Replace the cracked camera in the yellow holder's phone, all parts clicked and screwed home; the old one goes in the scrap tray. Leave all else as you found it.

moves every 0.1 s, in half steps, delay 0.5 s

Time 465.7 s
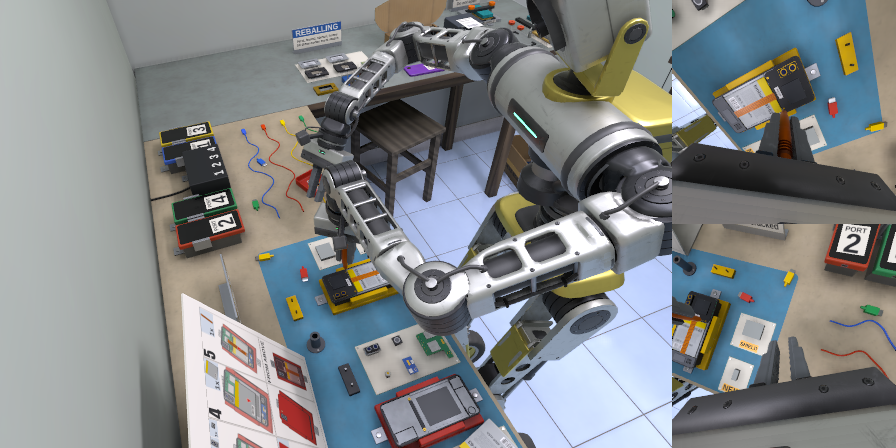C545 R479681449468587461423500563014e539623528 L497686407500600500405500531014e529632342

L500506500500612500500
L500506500500612500500
L500506500500612500500
L500506500500612500500
L500506500500612500500
L500506500500612500500
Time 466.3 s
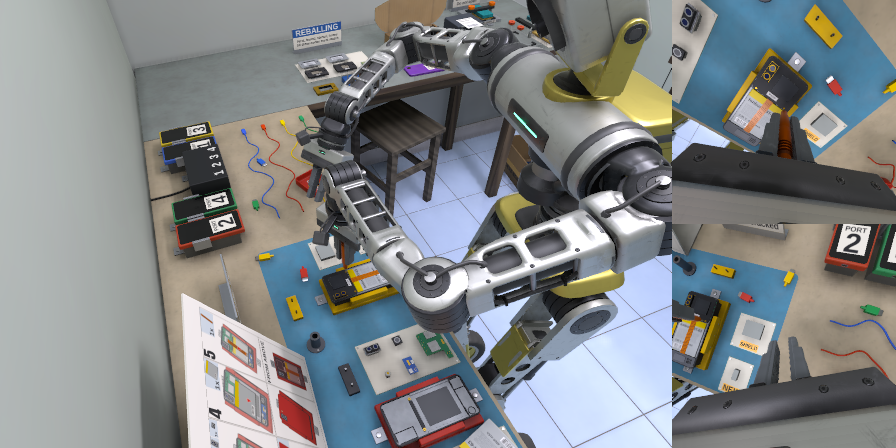C545 R479681449468587461423500563014e539623528 L497686407500600500435500576014e528629342

L500506500500614500500
L500506500500614500500
L500506500501612498500
L500506500501612498500
L500506500500612500500
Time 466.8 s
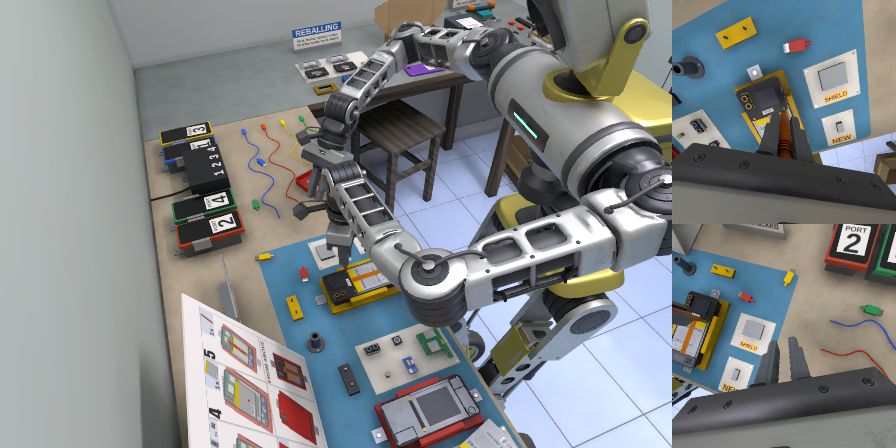C545 R479681449468587461423500563014e539623528 L497686407500600500532500595014e527625342

L500506500502612501500
L500506500501612498500
L500506500500612500500
L500506500500612500500
L500506500501612498500
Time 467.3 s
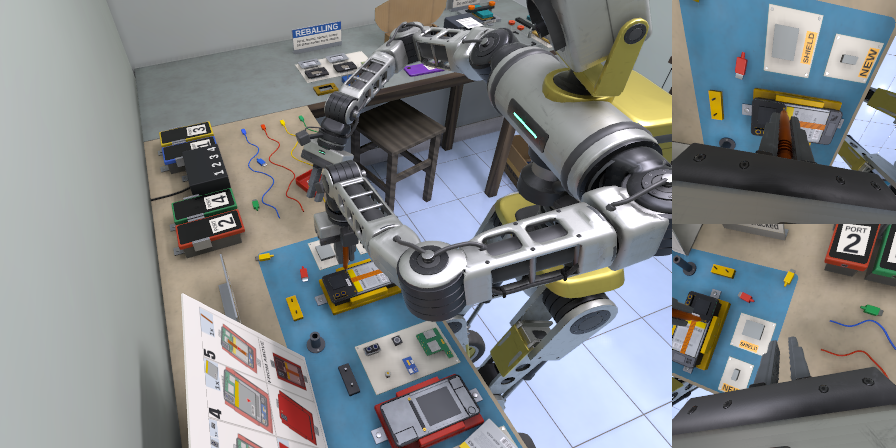C545 R479681449468587461423500563014e539623528 L497686407500600500598500519014e526621342

L500506500501612498500
L500506500500614500500
L500506500500614500500
L500506500500612500500
L500504500500604500500
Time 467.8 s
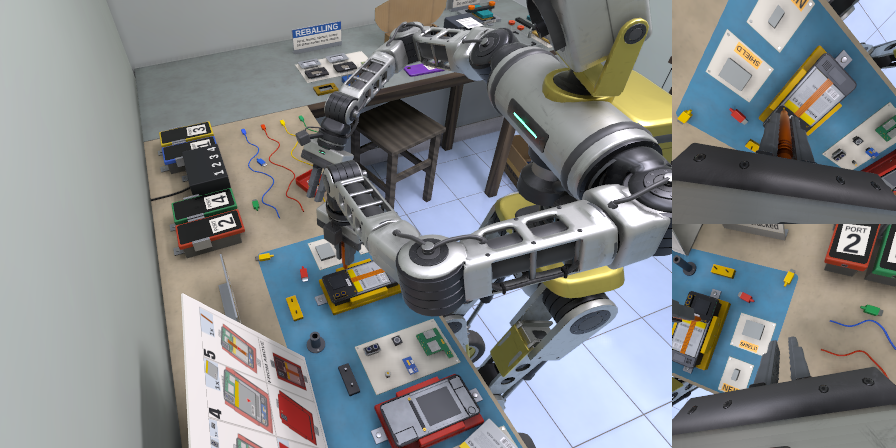C545 R479681449468587461423500563014e539623528 L497686407500600499566500425014e526618342

L500502500500566500500
L500498500500518500500
L500496500500460500500
L500496500500414500500
L500498500500394500500
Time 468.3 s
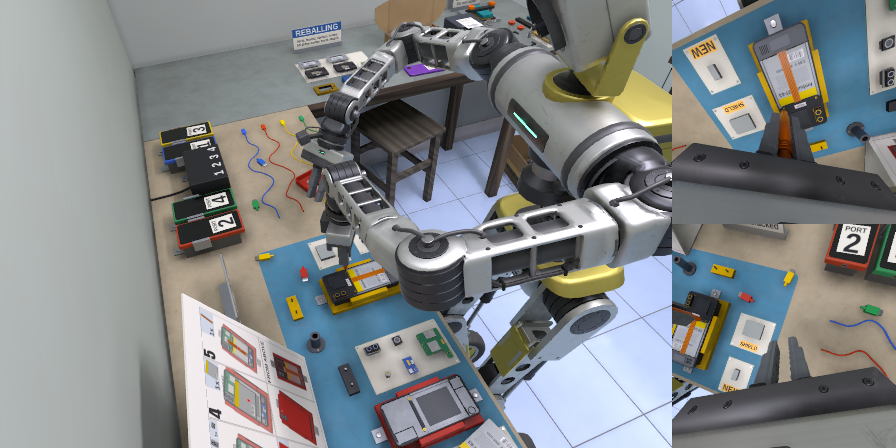C545 R479681449468587461423500563014e539623528 L497686407500600500469500405014e525616342

L498500499500390500500
L500500500500390500500
L500500500502390501500
L500500500502390501500
L501500498500390500500
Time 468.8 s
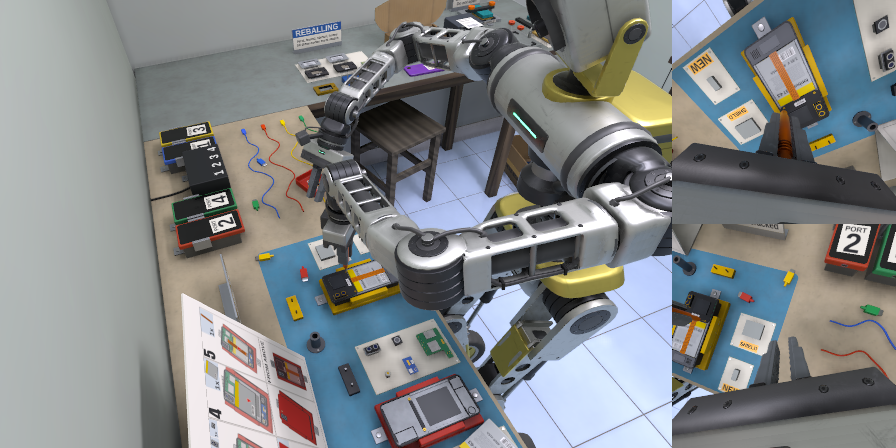C545 R479681449468587461423500563014e539623528 L497686407500600500473500404014e525616342

L500500500500392500500
L500500500500392500500e503516499
L500500500500390500500
L500502500500390500500
L500502500500390500500
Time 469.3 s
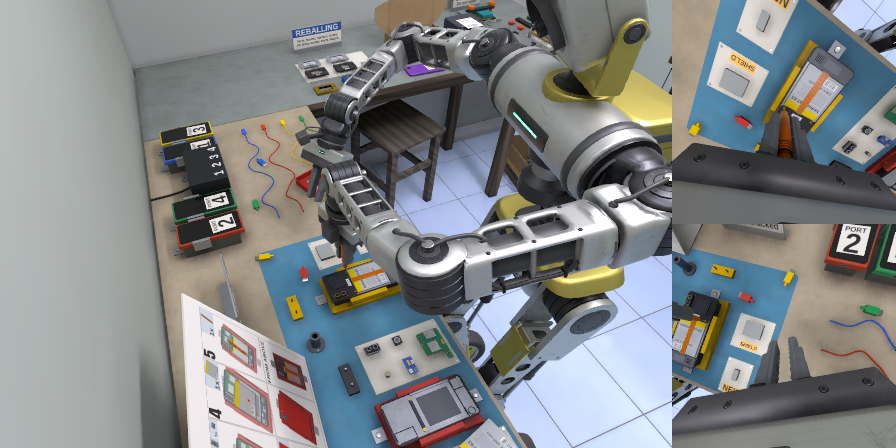C545 R479681449468587461423500563014e539623528 L497686407500600500570500428014e526618342

L500502500500390500500
L500500500500390500500
L500500500500390500500
L500500500500390500500
L502500501500390500500
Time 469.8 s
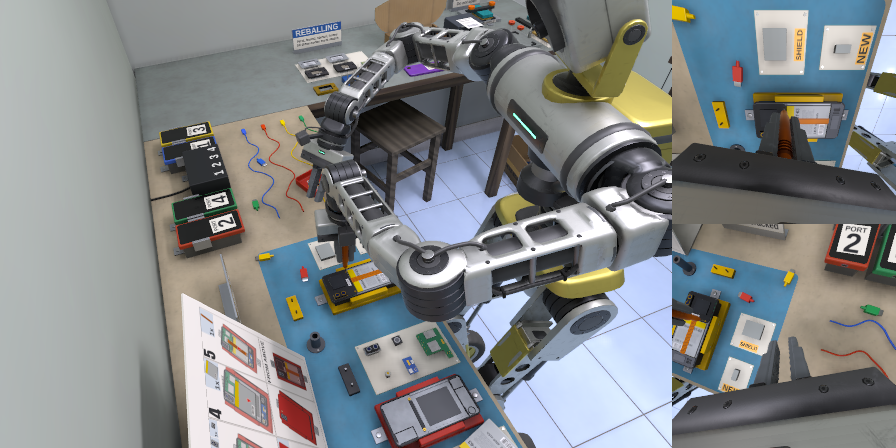C545 R479681449468587461423500563014e539623528 L497686407500600500597500524014e526621342

L502500501500390500500
L500500500500398500500
L500504500500438500500
L500506500500478500500
hold
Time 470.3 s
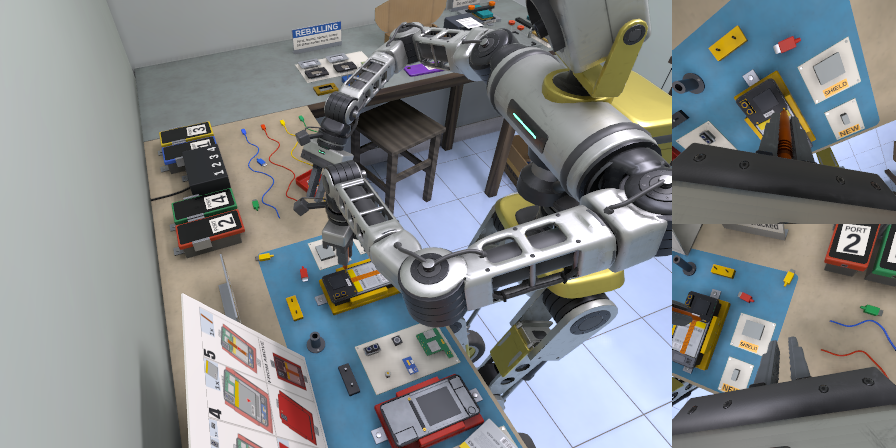C545 R479681449468587461423500563014e539623528 L497686407500600500528500596014e527625342

hold
hold
L500506500500548500500
L500506500500594500500
L500506500500610500500
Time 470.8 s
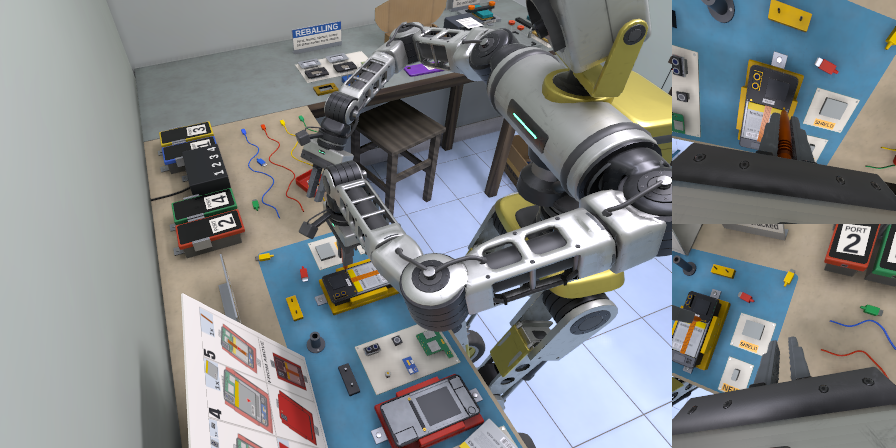C545 R479681449468587461423500563014e539623528 L497686407500600500459500591014e528627342

L500506500500612500500
L500506500500612500500
L500506500500612500500
L500506500500612500500
L500506500500612500500
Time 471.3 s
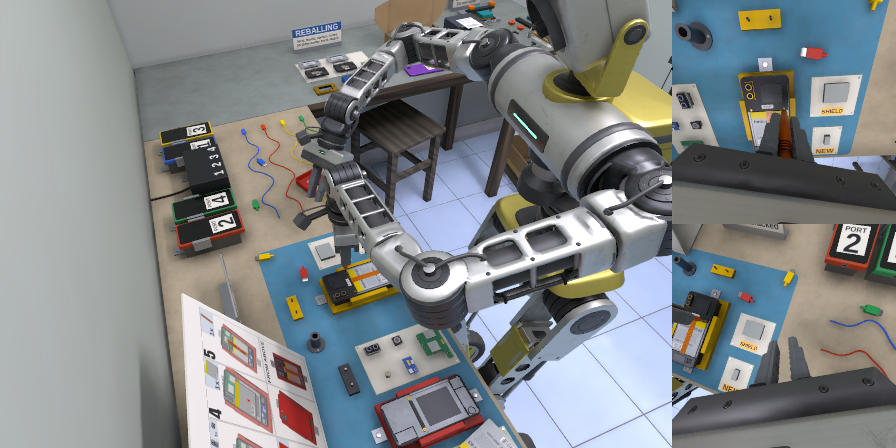C545 R479681449468587461423500563014e539623528 L497686407500600500502500600014e527626342

L500506500500612500500
L500506500500614500500
L500506500500614500500
L500506500500612500500
L500506500500612500500
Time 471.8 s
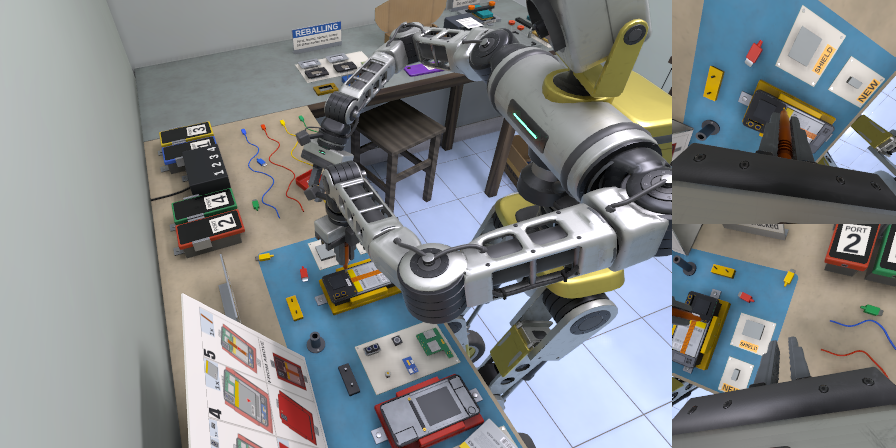C545 R479681449468587461423500563014e539623528 L497686407500600500587500549014e526622342

L500506500500612500500
L500506500500612500500
L500506500500612500500
L500506500500612500500
L500506500500612500500
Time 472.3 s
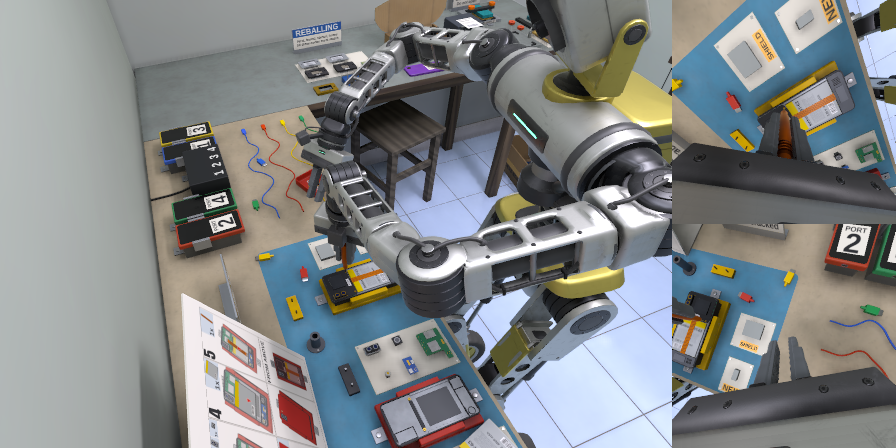C545 R479681449468587461423500563014e539623528 L497686407500600500586500449014e526619342

L500506500500614500500
L500506500500606500500
L500506500500566500500
L500506500500524500500
L500506500500506500500
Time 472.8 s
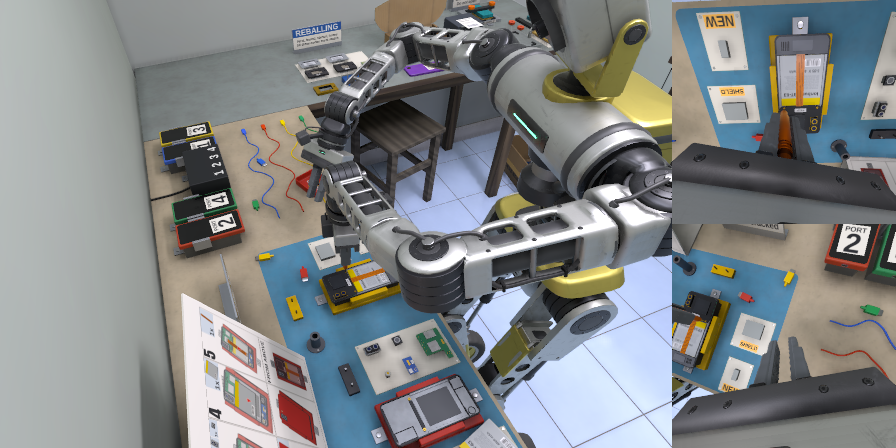C545 R479681449468587461423500563014e539623528 L497686407500600500500500400014e525617342

hold
hold
L500494500
L500482500
L497468494500498500500
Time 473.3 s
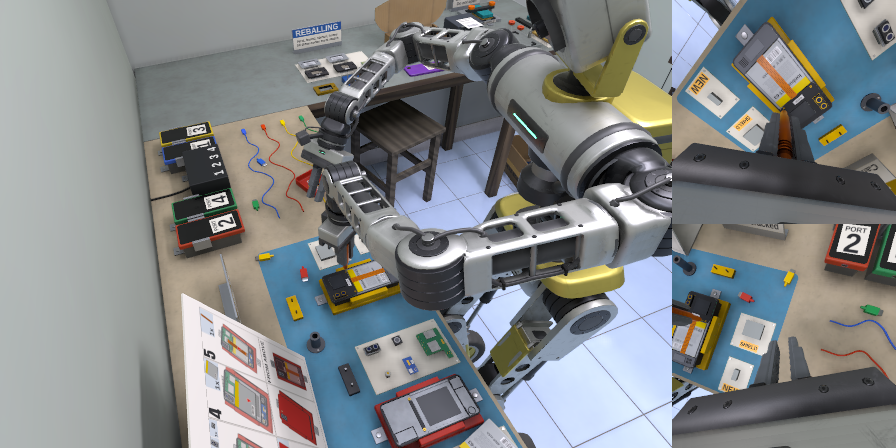C545 R479681449468587461423500563014e539623528 L497686407500600500444500417014e525616342

L495464484500492500500
L487476464500482500500
L479490449500472500500
L477496441500468500500
L476498438500466500500
L476498438500466500500
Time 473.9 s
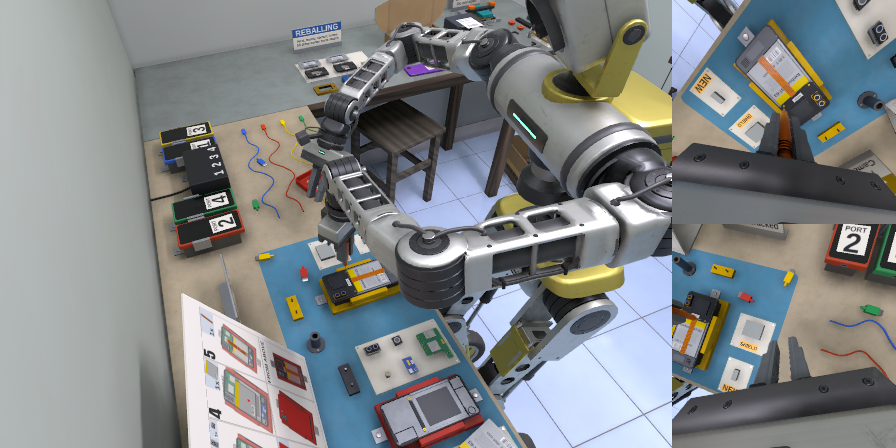C545 R479681449468587461423500563014e539623528 L497683406500600500444500417014e525614341

L476498438498466499500
L476498438498466499500
L476500438500466500500
L474500437500466500500
L476500438500466500500
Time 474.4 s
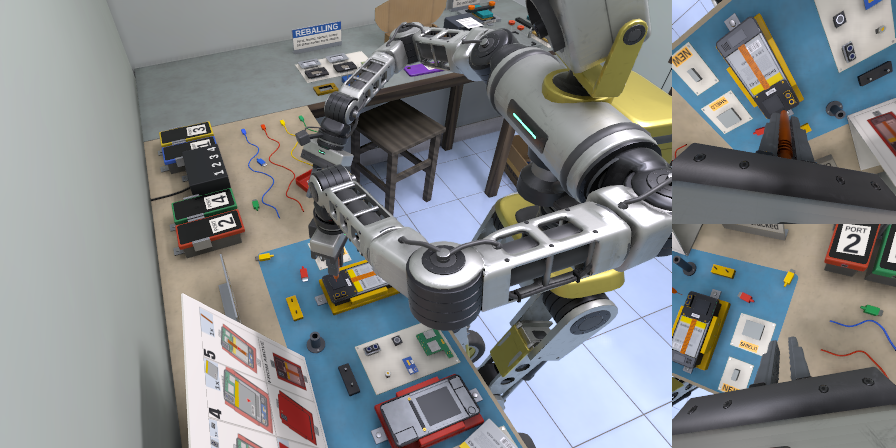C545 R479681449468587461423500563014e539623528 L491679393500600500466500406014e527611331

L481510450499466502500
L487524464499468502500
L492534480500474500500
L497540494500482500500
L501534503500492500500
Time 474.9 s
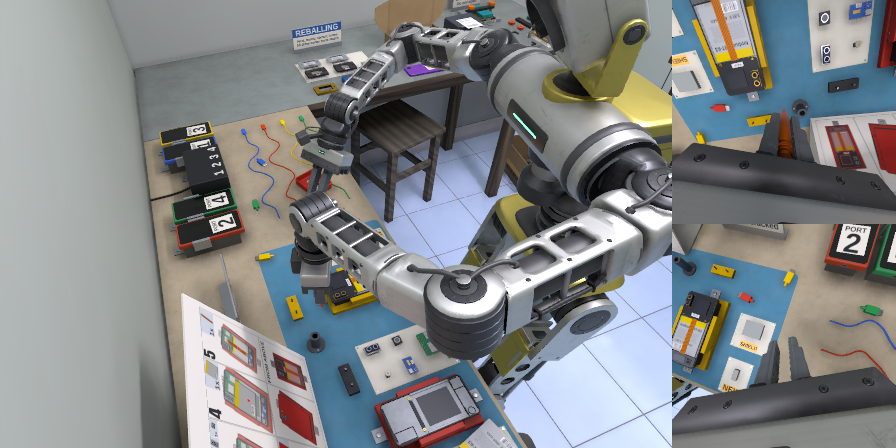C545 R479681449468587461423500563014e539623528 L484679375500600500499500400014e531611322

L502524501
L500512500
L500504500
hold
hold
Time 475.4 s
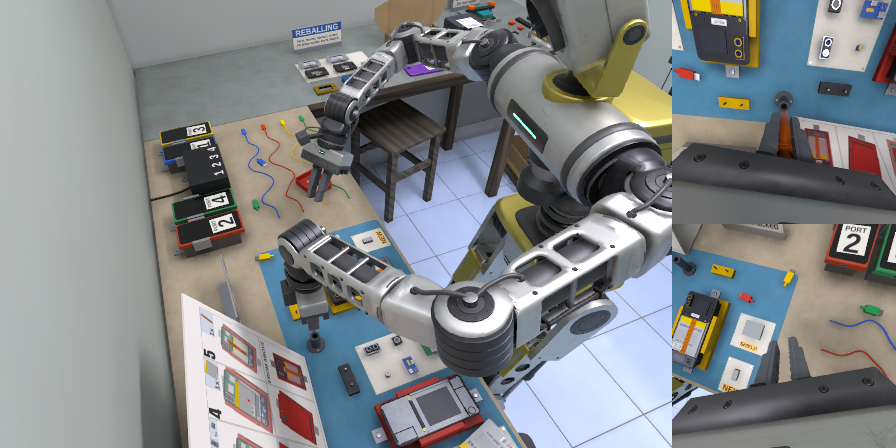C545 R479681449468587461423500563014e539623528 L481686367500600500525500403014e533614320

L500502500
L500506500
L500508500
L500508500
L500508500
L500510500
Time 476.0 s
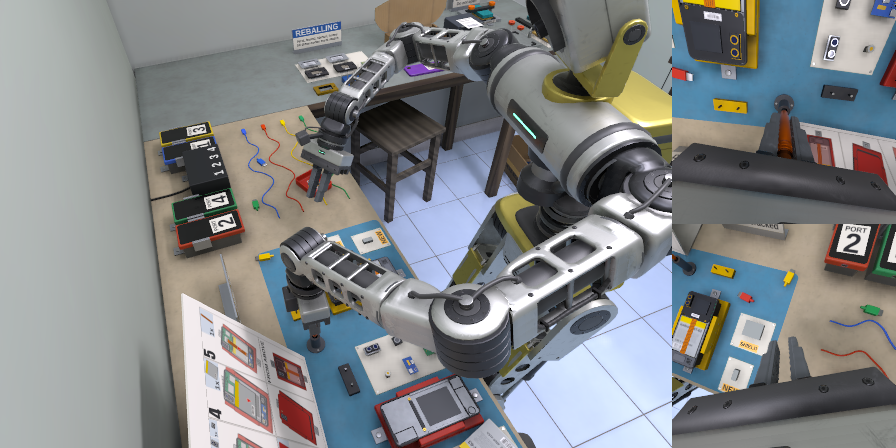C545 R479681449468587461423500563014e539623528 L481689367500600500526500403014e533616320

L500510500
L500510500
L499508502
L499508502
L500506500
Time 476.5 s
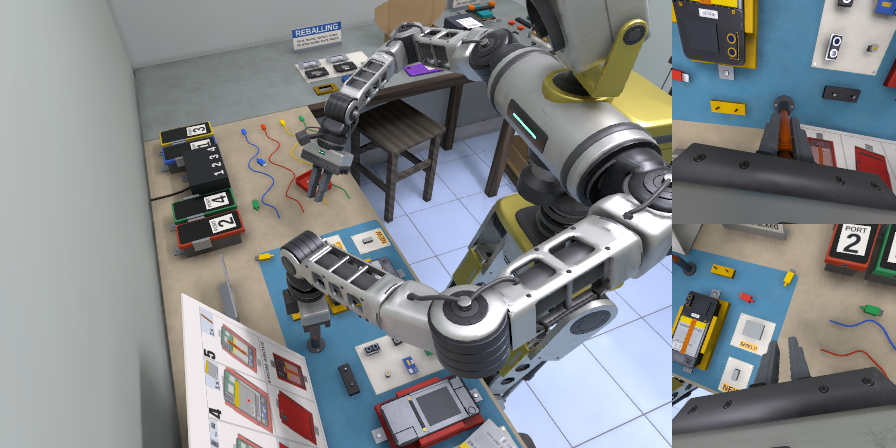C545 R479681449468587461423500563014e539623528 L481691367500600500526500403014e533617321

hold
hold
L500500500500500500540
L500500500500500500540
L500500500500500500524
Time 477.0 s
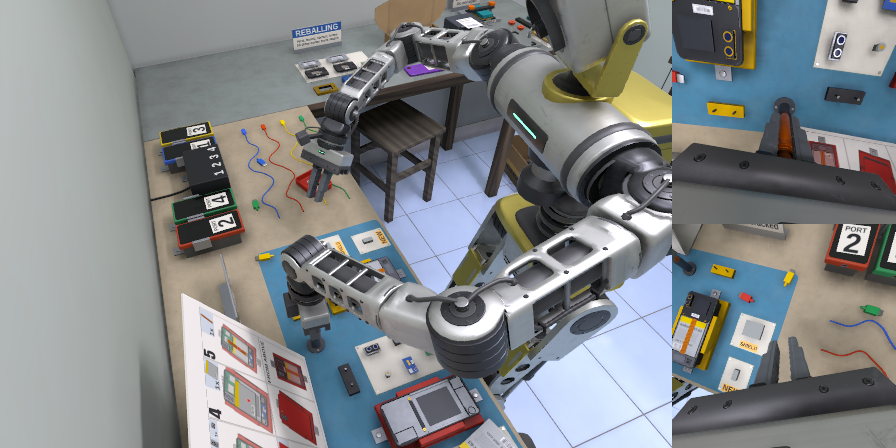C545 R479681449468587461423500563014e539623528 L481694367500600500526500403014e533619321

hold
hold
hold
L500498500
L500486500
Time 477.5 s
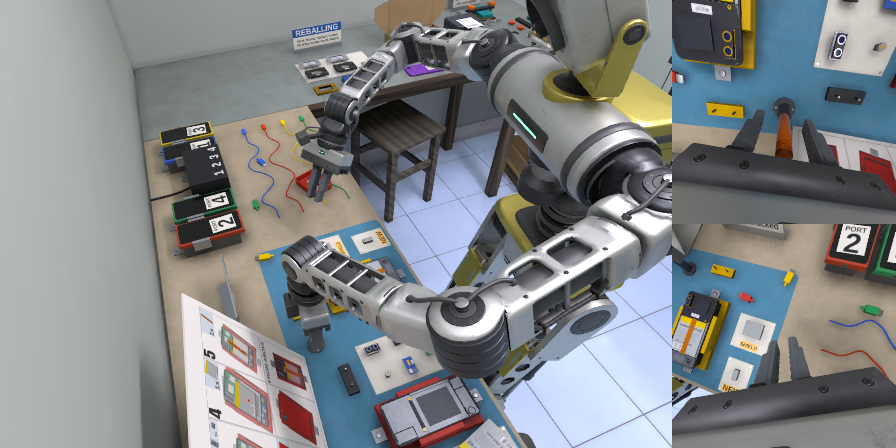C545 R479681449468587461423500563014e539623528 L481694367500600500526500403054e533619321

L500470500
L500446500
L500426500
L500414500
L503414499
L507420499500500504500
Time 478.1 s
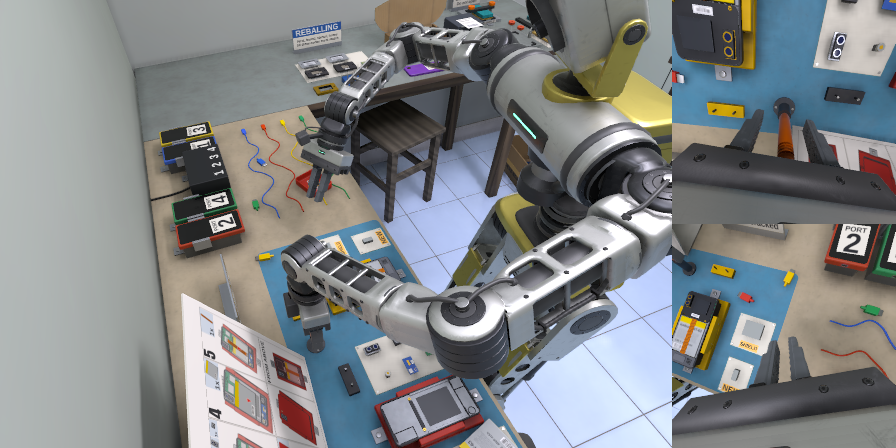C545 R479681449468587461423500563014e539623528 L481693367500600500526500403056e533618321

L517434498499500511500
L533452493499500520500
L546470490500500530500
L542480493500500527500
L530488498500500518500
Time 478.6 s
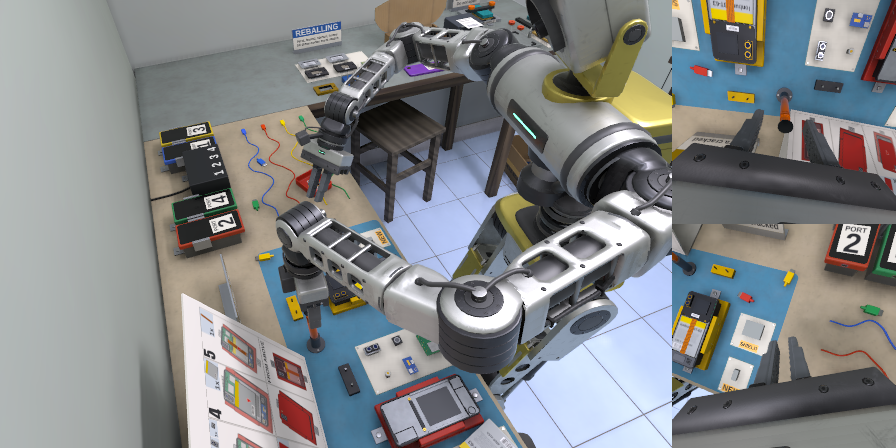C545 R479681449468587461423500563014e539623528 L481673367500600500526500403056e533608318

L513494500500500509500
L504500500
hold
hold
hold
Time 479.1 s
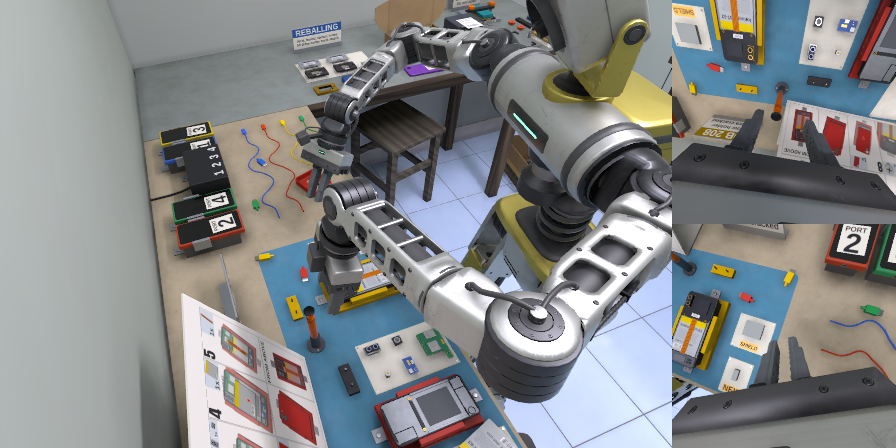C545 R479681449468587461423500563014e539623528 L490661365480598500525505403056e542602306

hold
hold
hold
hold
hold
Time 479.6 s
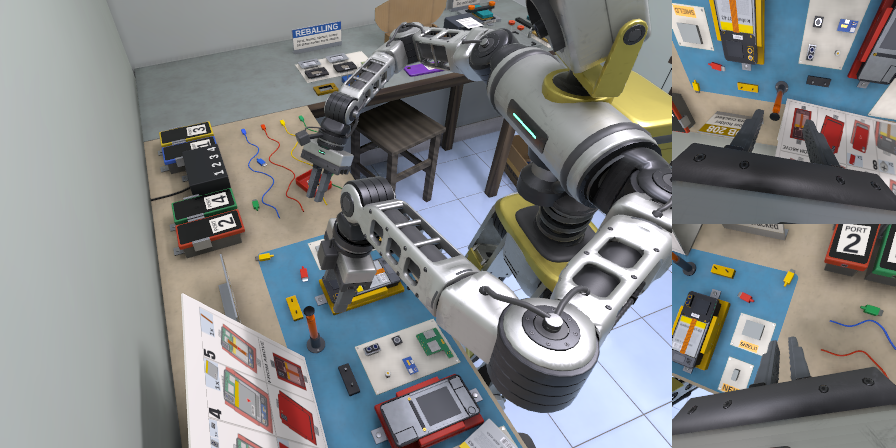C545 R479681449468587461423500563014e539623528 L492660365476597500525506403056e544602305

hold
hold
hold
hold
hold
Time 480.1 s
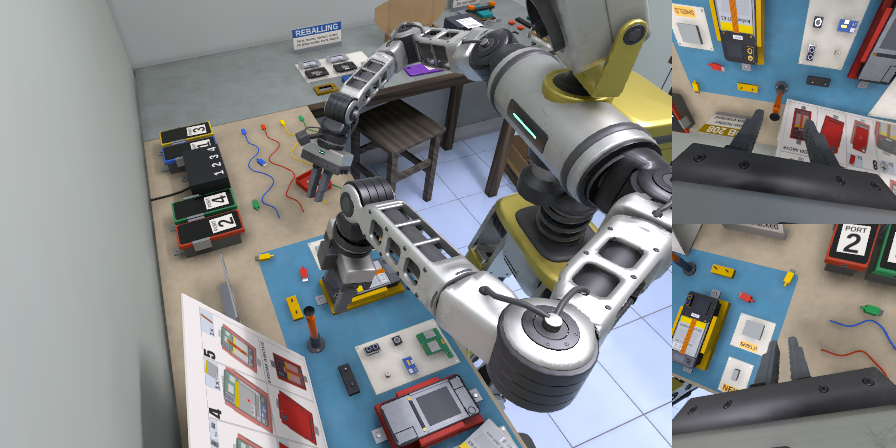C545 R479681449468587461423500563014e539623528 L492660365476597500525506403056e544602305

done
